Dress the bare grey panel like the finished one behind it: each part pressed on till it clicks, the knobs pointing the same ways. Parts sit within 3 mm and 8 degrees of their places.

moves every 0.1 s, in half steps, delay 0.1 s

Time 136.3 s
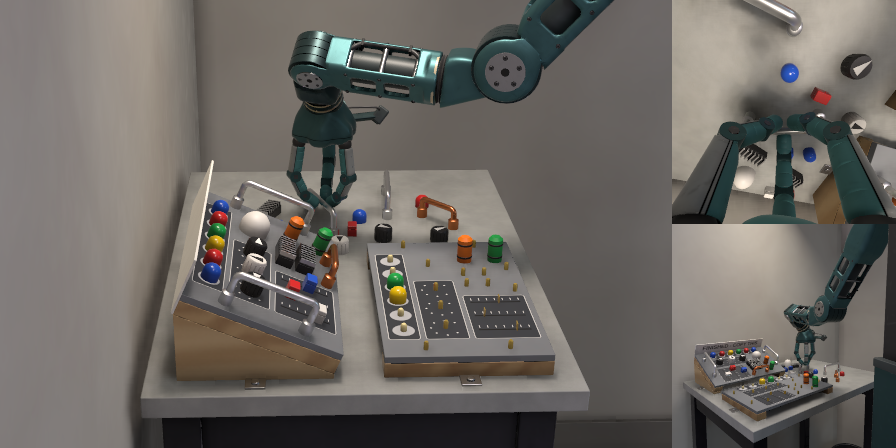C523 R494658645500600500484500401010t500489653i511506652m486508653e556597613

R506482491500492500500
R515464481500484500500
R524466469500474500500
R533476461500468500500
R537484458500464500500
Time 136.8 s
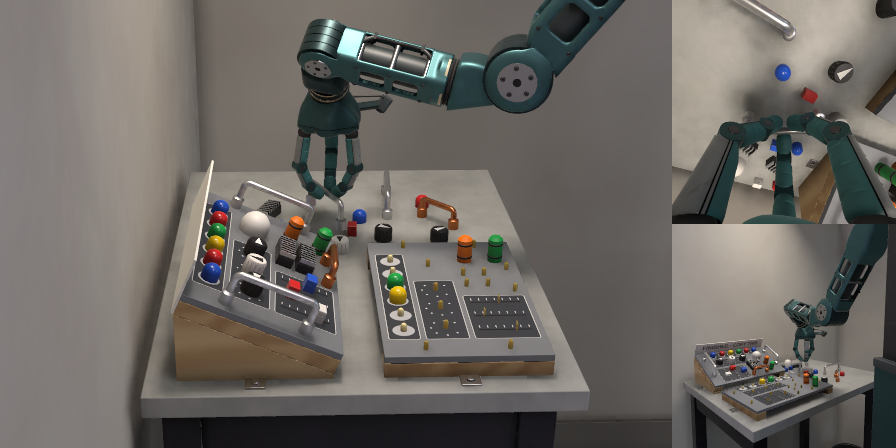C523 R498652640500600500499500400010t500489653i511506652m486508653e564603609

R537488460500464500500
R539490460500464500500
R539490462500462500500
R540488464500462500500i499500500
R542488465500464500500
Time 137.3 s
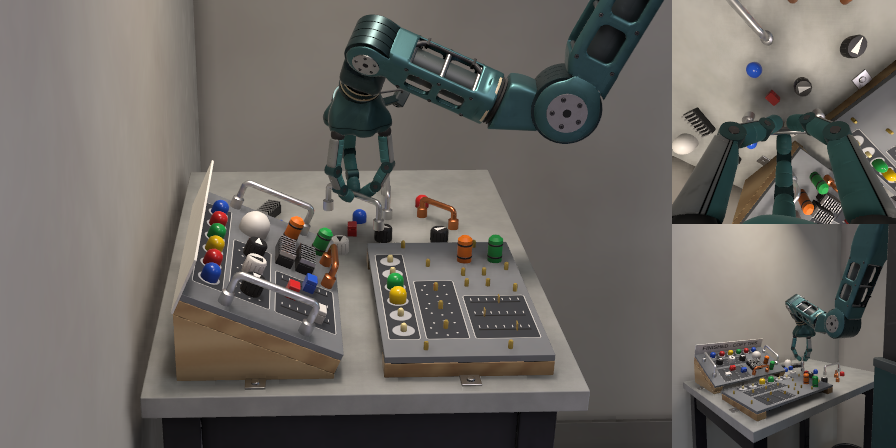C523 R507649629500600500530500405010t500489653i511506652m486508653e576609605

R544490465500464498500
R542490465500464498500
R542490467498464500500
R545492469498464500500
R547492470500464498500
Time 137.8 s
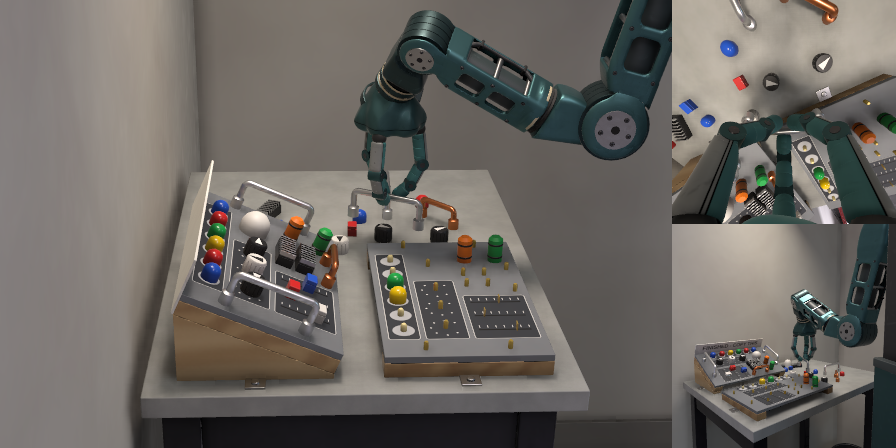C523 R520645619499600500563501423010t500489653i511506652m486508653e594614602

R545492471500464498500
R545494471498464500500
R546498475498466500500
R539506480500472500500
R526514487500478500500i498500499m504497498
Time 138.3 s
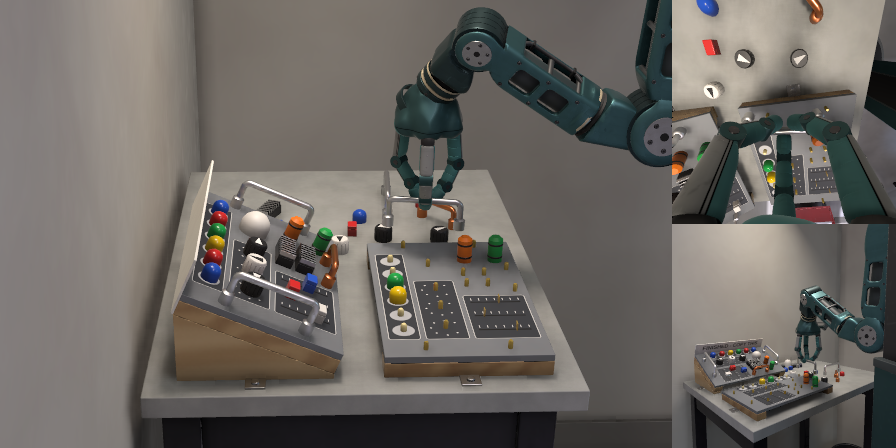C523 R532644611500600500585500447010t500489653i511506652m486508653e608615602

R513514491i498500499m504497498
R504508497i498501499m504497498
R500504500i499501499m504497498
Ri499501500m504497498
Ri498501500m504497498
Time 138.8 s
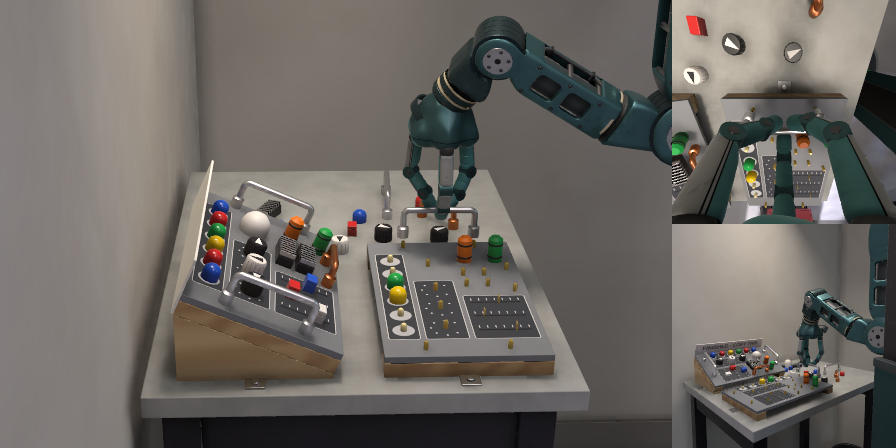C523 R535647610500600500589500454010t500489653i511506652m486508653e611615602

Ri498501500m504497498
Ri498501499m504497498
R500502500500504498500i498501499m504497498
R500506502502506498500i498501499m504497498
R500508502502504498500i498501500m504497498
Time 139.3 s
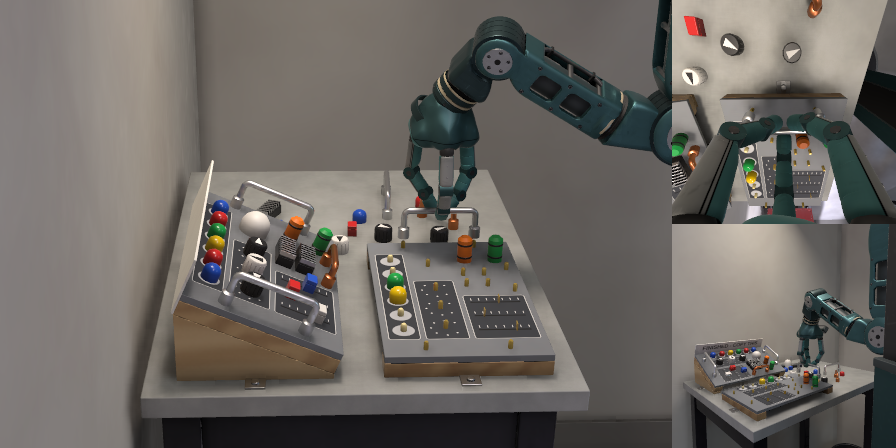C523 R535647610501600500588500452010t500489653i511506652m486508653e611615602

R500508500i499501500m504497498
R500512500i498501500m504497498
R500514500i498501500m504497498
R500510500i498501500m504497498
Ri498501499m504496498
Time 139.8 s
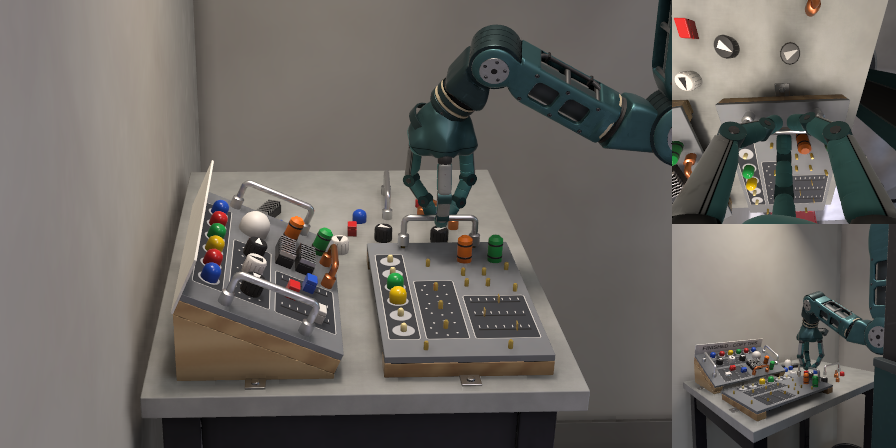C523 R535650610501600501587499451010t500489653i511506652m486508653e611615602

Ri498501499m504496498
Ri498501499m504496498
Ri499501500m503497499
Rt500501500m501499500
Rt500499500i501500500m499500500
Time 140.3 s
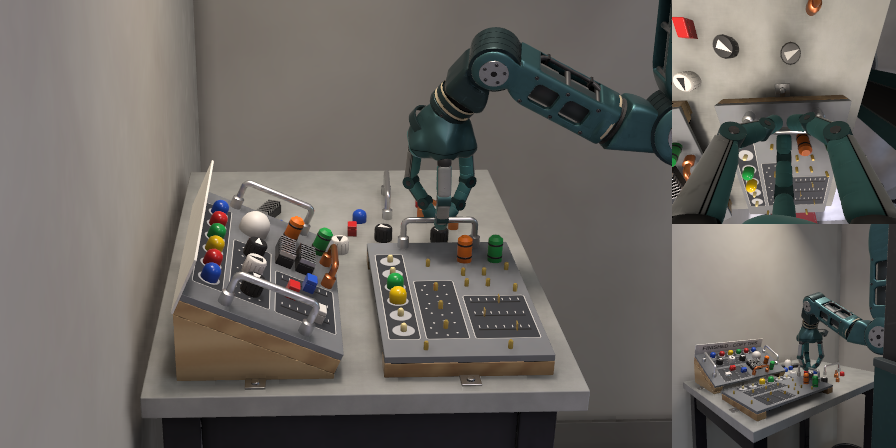C523 R535650610501600501587499451010t500489653i511506652m485508653e612615602

Rt500498500i501501500
Rt500498500i502501500m498501499
Rt500497500i503502500m498501499
Rt500493500i505503500m495503500
Rt500492500i505503501m496502500
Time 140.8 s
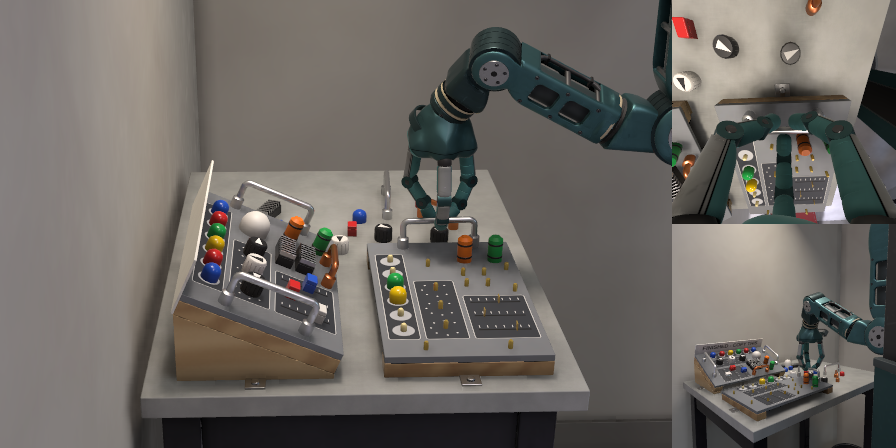C523 R535650610501600501587499451016t500486653i514508652m483510653e612615602

Rm499501500
hold
Ri501501500
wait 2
R500498500
R500484500
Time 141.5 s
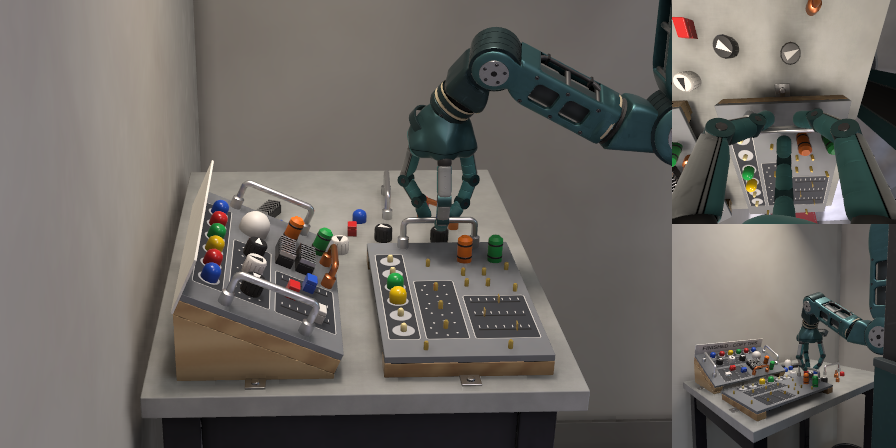C523 R535650610501600501587499451026t500479653i518511653m481511653e612615602

R500472500
R500480500
hold
hold
R500498500t500504500i497499500m503498500
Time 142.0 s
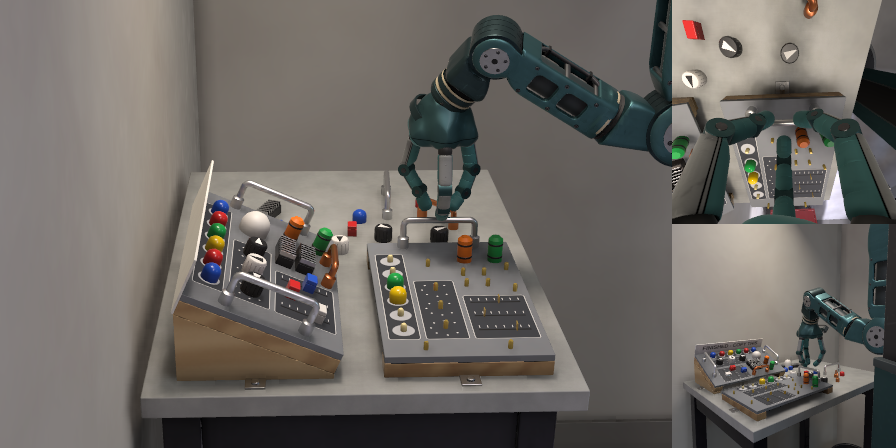C523 R535646610501600501587499451026t500479653i518511653m481511653e610615602

R500498498t500506500i496497500m505497500
Rt500506500
R500500498t500506500i495497500m505497500
R499500496498500502500t500506500i495497500m505497500
Rt500506500i495497500m505497500
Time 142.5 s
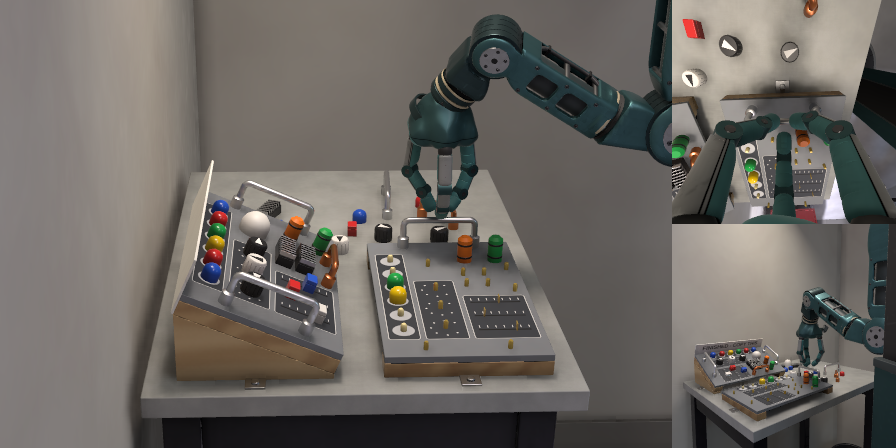C523 R535646609501600500587500451010t500488653i512507653m487507653e610615602

R502500498t500506500i495497500m505497500
R502502498t500506500i495497500m505497500
R500508498t500504499i495497499m505497499
R500516498t500507497i493496496m507496496
R500522500t500506497i494496496m506496496
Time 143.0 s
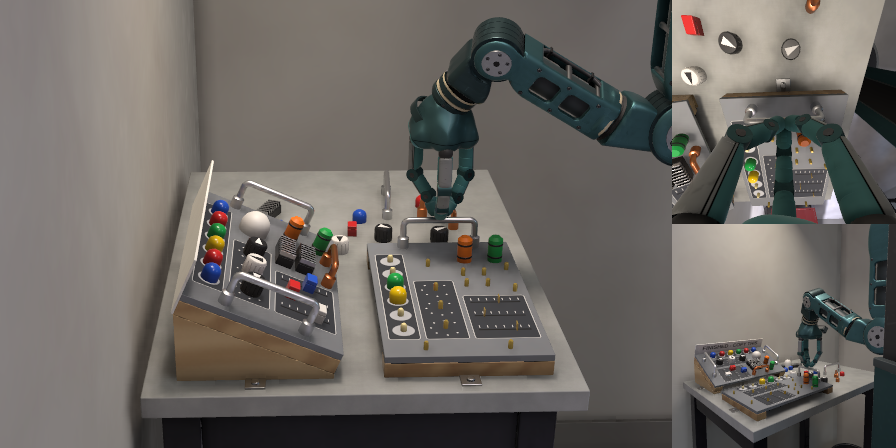C523 R534647609500600500587500451000t500493653i507504653m492504653e611615602

R504528499t500513494i486492491m515491491
R504530499t500527481i468481472m533481471
Rt500539466i456475448m544475447
Rt500540464i456474444m544474443
hold
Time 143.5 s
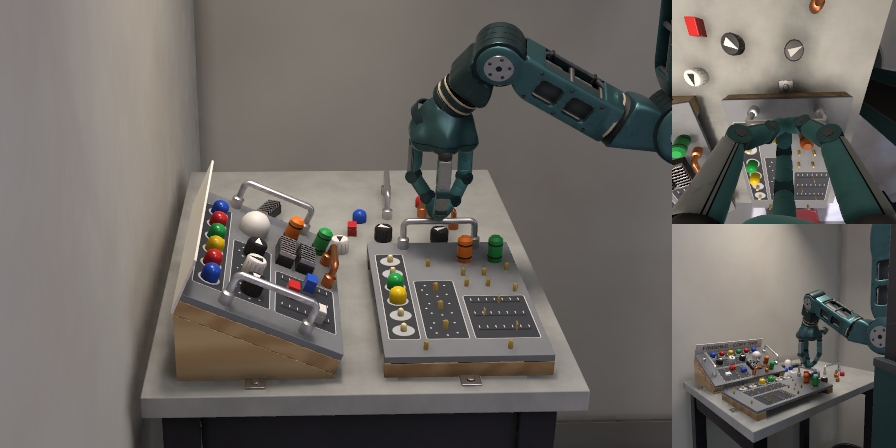C523 R534648609498600500587502451000t500496652i506503651m494503652e612615602

R505522497t500539465i457475446m543475445
R505506497t500527478i466481465m534480464
R502486500t500501494i493496491m508496490
R484478513500502498500t500480500i515509500m485509500
R465480531500504500500t500479502i518510502m482510502
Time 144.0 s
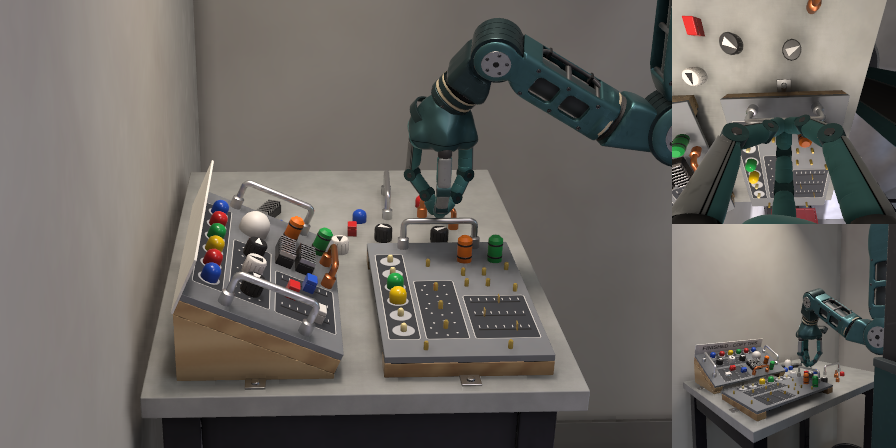C523 R533646610500600500587500450002t500490649i508504649m492504649e609615602

R449496549500504498500
R432510560500504500500
R427524563m497502500
R429536561
R430542559
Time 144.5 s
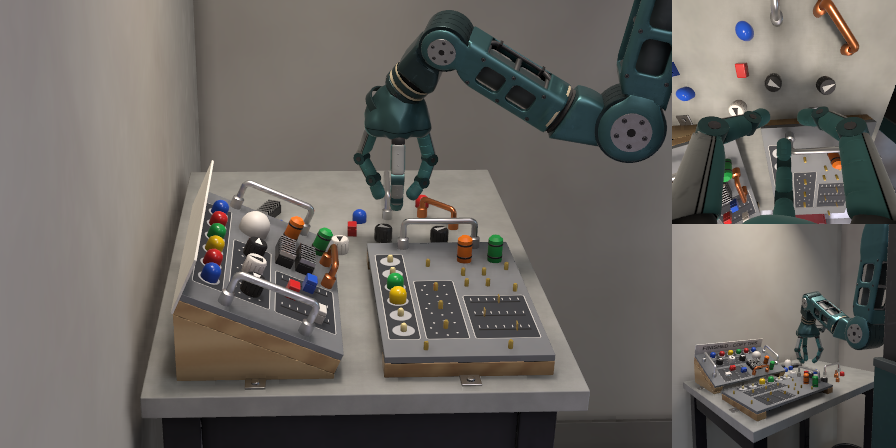C523 R516650625501600500585499448037t500473653i523513652m477513652e592614605

R438540555
R452536544500498502500
R467532529
R484524513
R496512503
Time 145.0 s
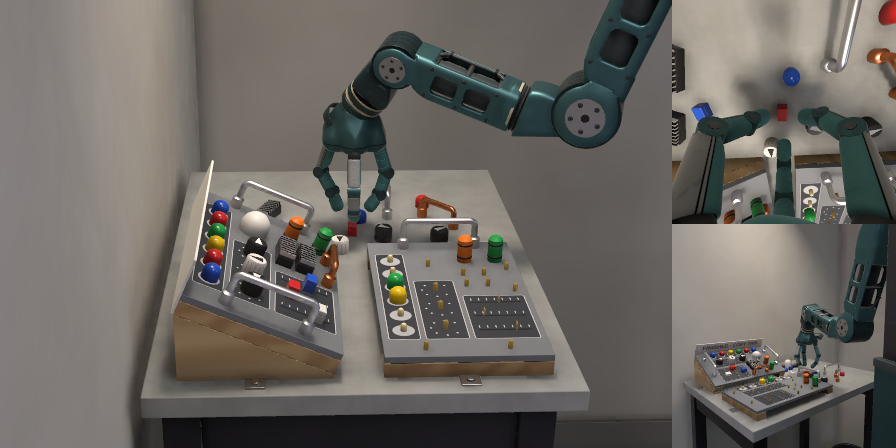C523 R505659636500600499586499449037t500473653i523513652m477514652e582611609

R500504500
hold
hold
R500514500t500506500i495497500m505497500
R500526498502498500500t500512500i490494500m509495500
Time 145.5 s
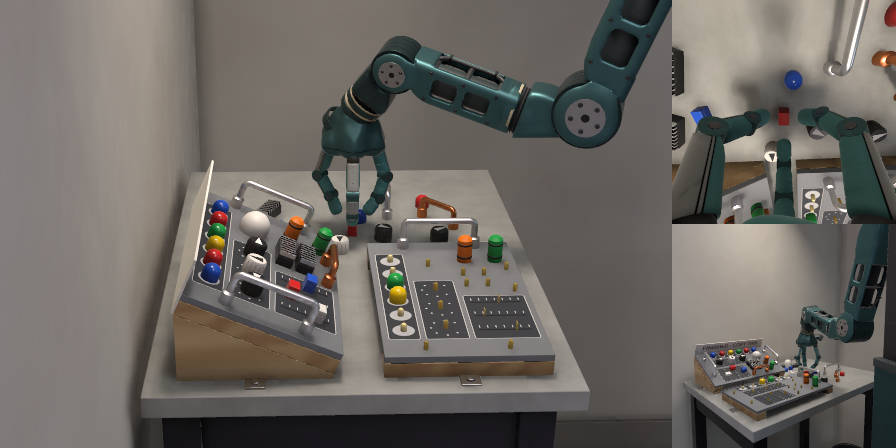C523 R505659636500600500586500449037t500473653i523513652m477513652e583611609

R502526498t500503499i497498499m503498499
R502520500t500507497i492495496m508495496
R500512500t500504500i496498500m503498500
R500504500t500503501i498499501
Rt500498501i502501501m498501501
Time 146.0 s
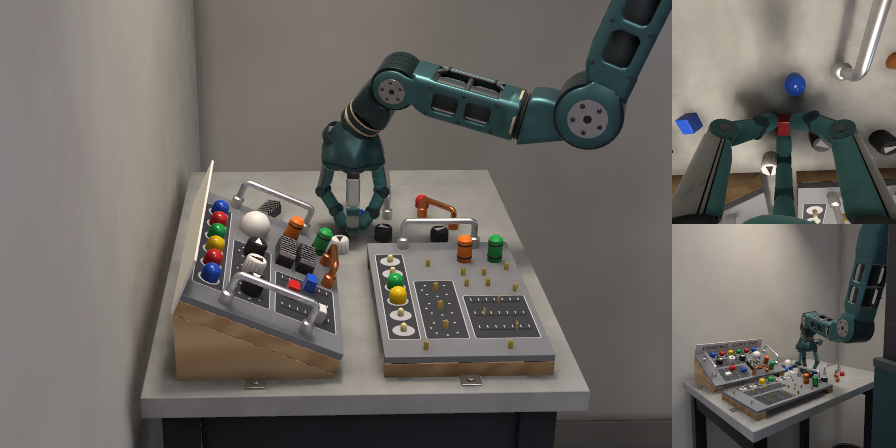C523 R505665636500600501586500449017t500484652i515508652m485509652e583611608

Rt500501498i496498497m502499498
Rt500505496i492496495m507496495
Rt500507498i492496497m507496497
R502496498t500507498i492496497m507496498
R504478487
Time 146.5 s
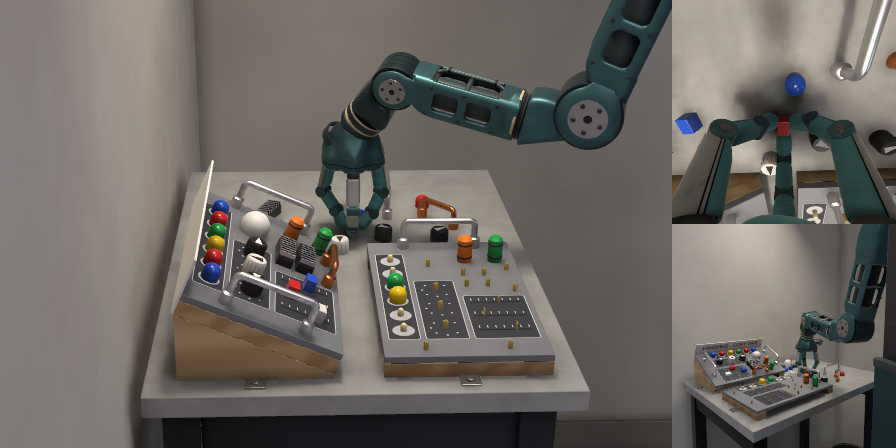C523 R505664636500600501586500449014t500484652i513507651m487507650e584611608

R509456472500502500500
R520448445500504500500
R529448421500506500500t500507497i492495496m507496496
R535452409t500508496i490494495m508495495
R534456406t500509496i489493494m510494495
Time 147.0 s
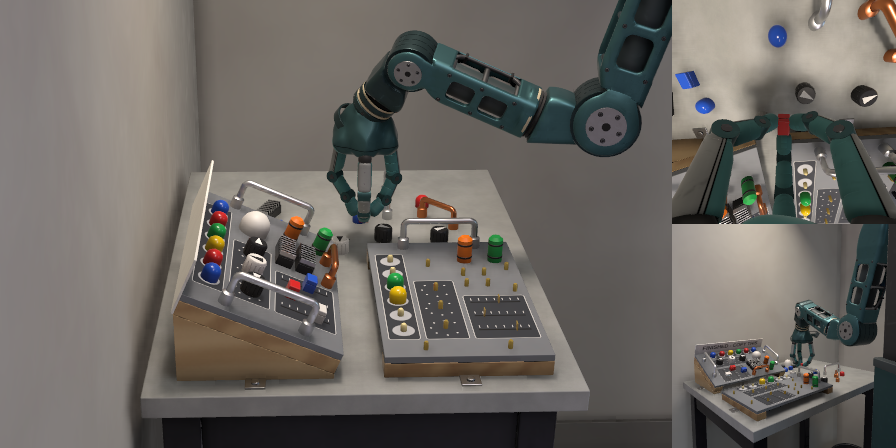C523 R511652619499600501585501447013t500485652i513507651m488507651e589613603

R534464406498502498500t500510496
R536474405i489493494
R540490402i489493494
R544504402500498498500
R548510403
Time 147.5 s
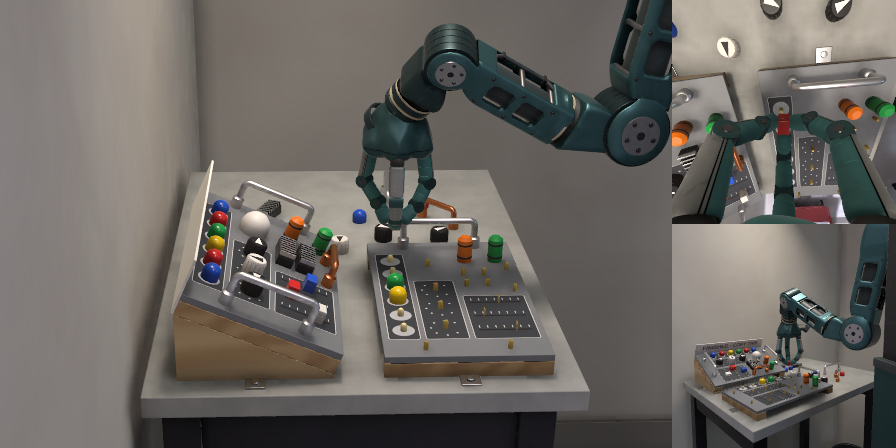C523 R521647593500600501584501446012t500485652i513507651m488507651e595614599

R552510404500496500500t500508496i491494495m507496496
R557510407498494498500t500507497i492495496m506496497
R560510411498494498500t500508496i491494495m507496496
R562510414498494498500t500509495i489493494m509495495
R564512420500492498500t500510495i489492494m510494495
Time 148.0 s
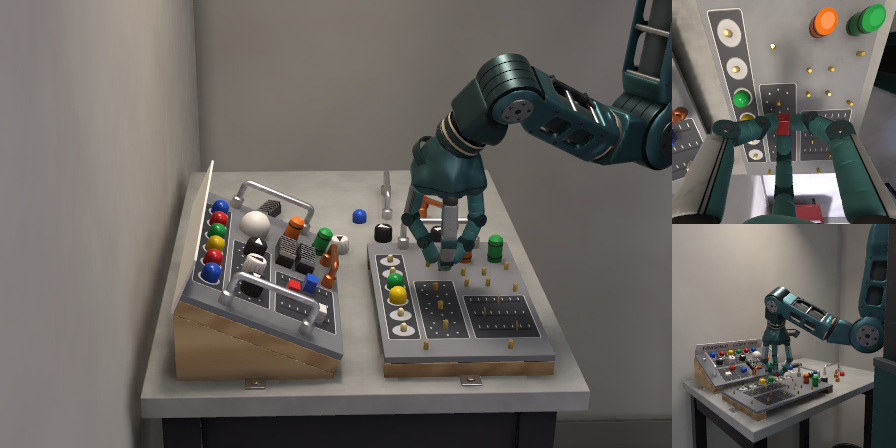C523 R537649568500600500587501450012t500485652i513507651m488507651e601615597

R553516438500494498500i489492494
R537520458498496498500i489492494
R518518478t500508496i491494495m507496496
R505510493t500506497i493495496m505497497
R500504500i493495496
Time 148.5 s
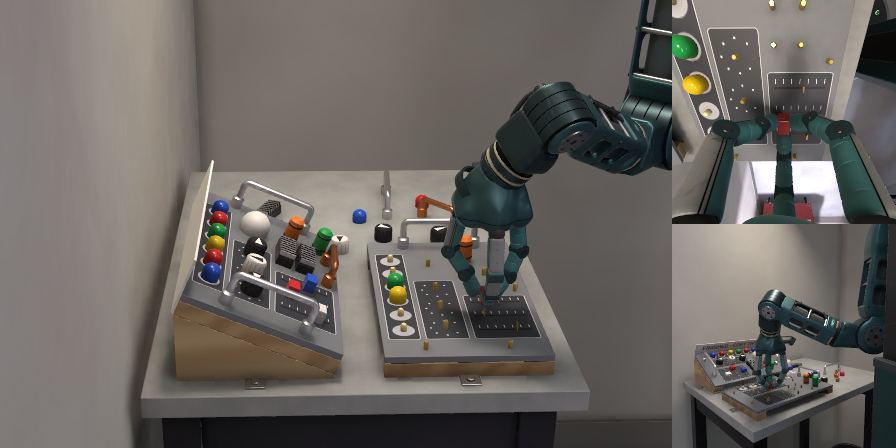C523 R545653557500600500588500453013t500485652i513507651m488507651e602615597

R498502502500500500500i493495496
R500500500i493494496
Ri493494496
R500500500i493494496
R500504502498496500500i493494496
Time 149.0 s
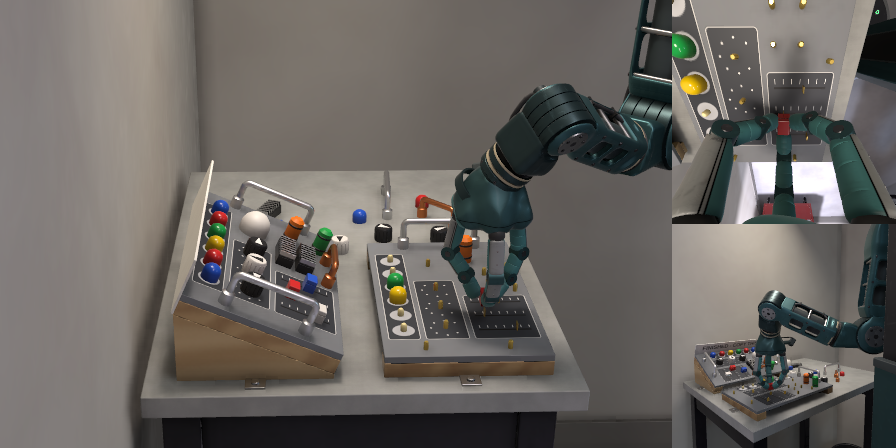C523 R545653557500600500588500453013t500485652i513507651m487507651e602615597

R502510502496494499500i493494496
R502510502i493494496
R500508502i493494496
Ri493494496
R498502498i493494496
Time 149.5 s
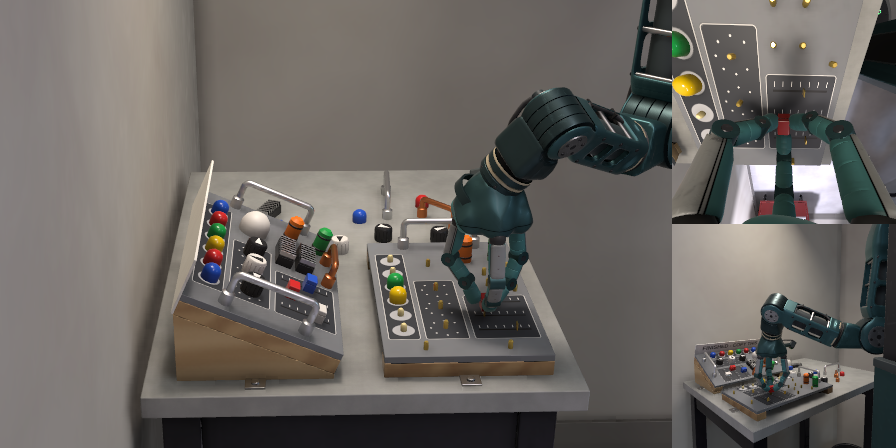C523 R545655558501600498590499456013t500485652i513507651m488507651e604615598

R496502499i493494496
Ri493494496
Ri493493496m507496497
R502500500i493493496
R502502500i493493496
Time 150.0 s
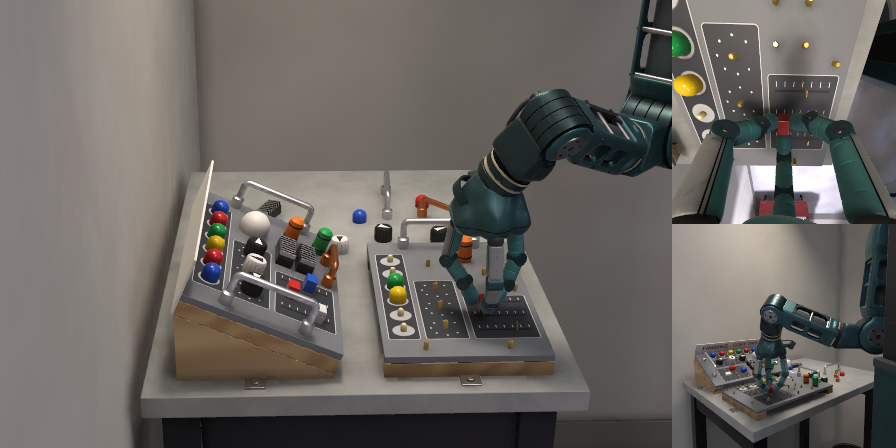C523 R545656558501600498590499456013t500485652i513507651m488507651e603615598

R502504500i493493496
R500508500i493493495
R500508500i493493496m506497497
R500506502i493493496
Ri493494496
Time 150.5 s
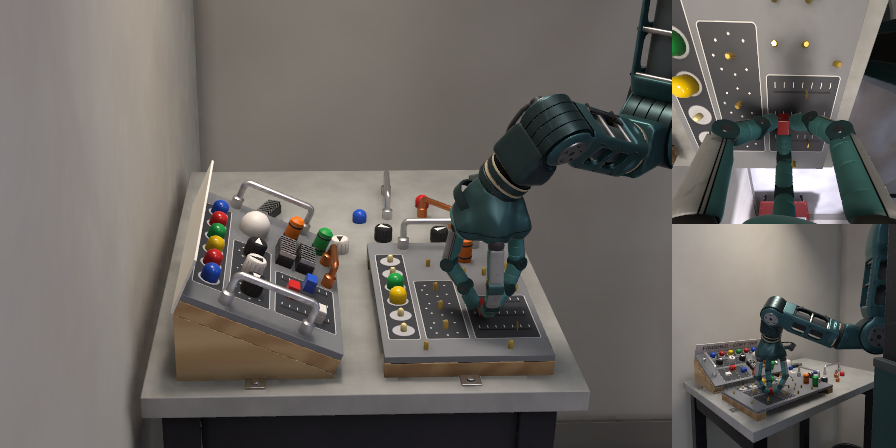C523 R545657558501600498590499456013t500485652i513507651m488507651e604615598

Ri493493496
Ri493493496
Rt500505498i495495497m504498498
Rt500502499i498498499m501499499
Rt500499500i501500500m499500500
Rt500499500i501501500
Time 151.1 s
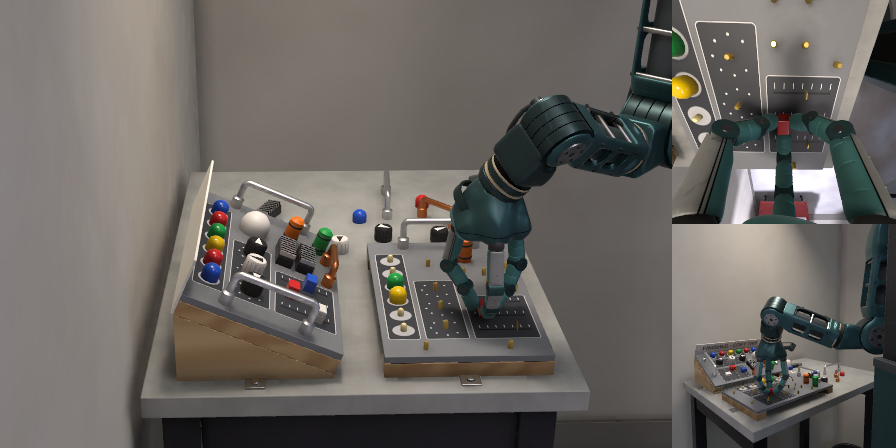C523 R545657558501600498590499456014t500484652i513508652m487508651e604615599

Rt500498500i502501500m499501500
Rt500498500i502501500m498501500
R500500500t500497500i503502500m497502500
hold
Rt500498500i502501500m497502500
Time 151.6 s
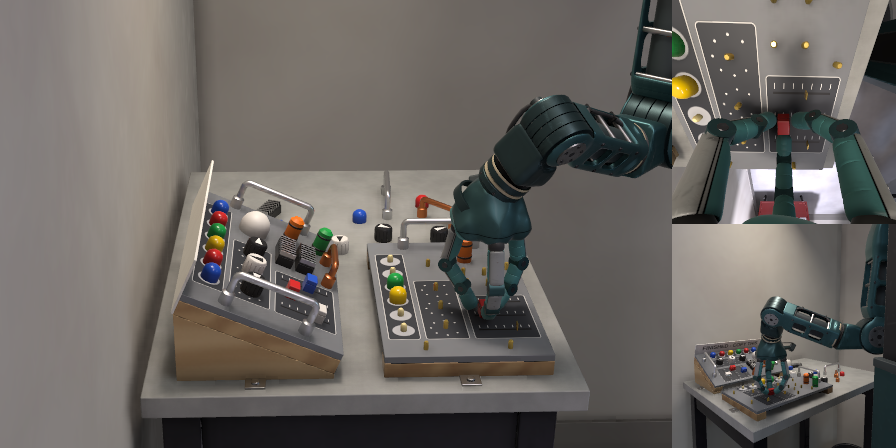C523 R545657558501600498590499456022t500480652i517510652m484509651e604615599

Ri502501501m498501501
Rt500499500m498501501
hold
Rt500499500
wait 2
R500484500
R500470500
R500478500
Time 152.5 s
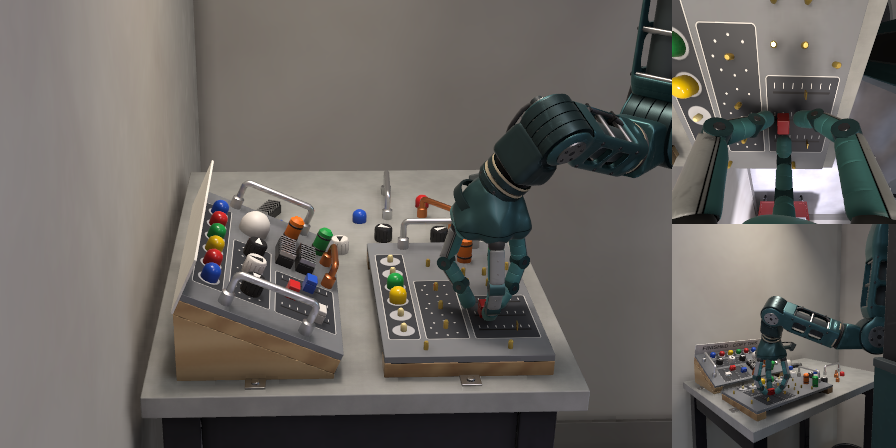C523 R545656558500600498590499456026t500478652i519511653m481511652e604615598

hold
hold
R500498500t500502500i497498500m502499500
Rt500504500i495497500m504498500
Rt500504500
R500500500502500502500t500504500i495497500m504498500
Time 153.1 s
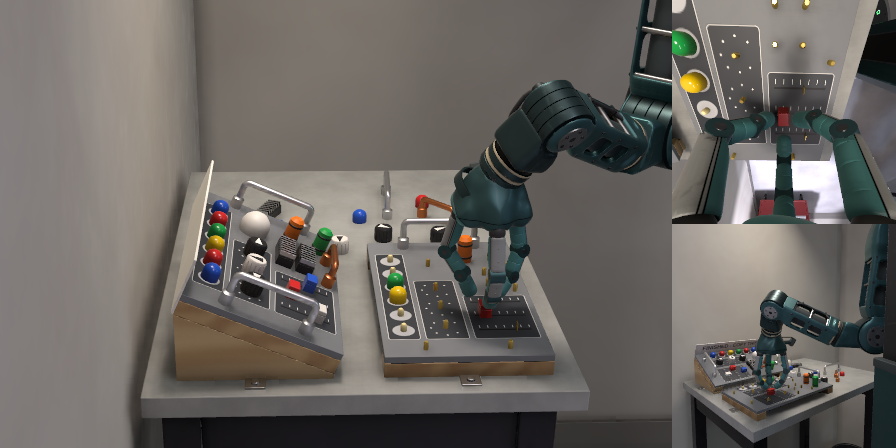C523 R545653558501600498590499456022t500480652i516509653m483510652e603615598

Rt500504500i495497500m504498500
R500502500t500504500i495497500m504498500
R500502502502500500500t500504500i495497499m504497500
R500502502t500504500i495497499m504497500
R500506500t500504500i495497500m505497500
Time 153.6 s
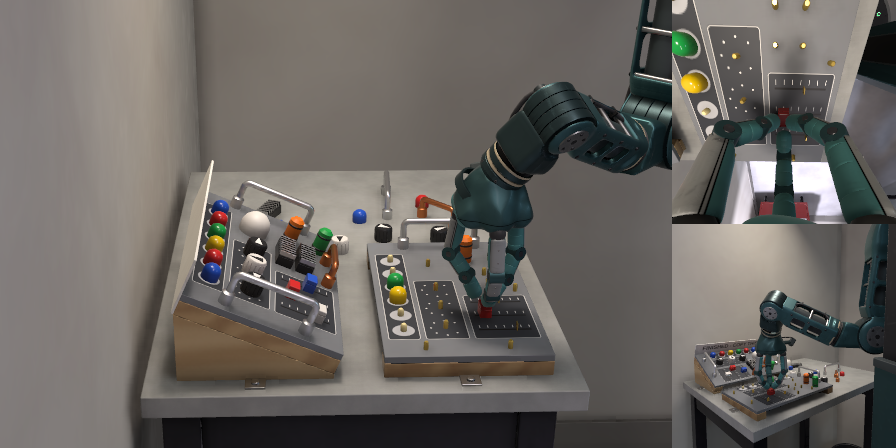C523 R545653558500600500590500456007t500487652i508505652m489506653e603615597

R500512500t500504500m505497500
R500520500t500504500m505497500
R500530502t500505500
Rm502499499
R500530502t500504497i494497497m506496497
